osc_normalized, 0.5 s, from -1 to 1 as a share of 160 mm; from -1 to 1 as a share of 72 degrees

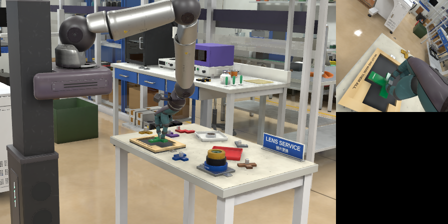R 450 109 47, -4 2 -100, -3 100 2, 1, tips 15 36 124, 16 58 126, 7 45 64, -10 42 57, -22 41 52. Base. Camera -517 -1449 544, 53 82 -22, 84 -53 2

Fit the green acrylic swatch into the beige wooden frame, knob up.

[-0.007, -0.005, -0.071, 0.000, 0.000, 0.004, 1.00, 0.000, 0.000, 0.000, 0.000, 0.000, 0.000, 0.000, 0.000, 0.000, 0.000, 0.000, 0.000, 0.000, 0.000, 0.000, 0.000, 0.000, 0.000]
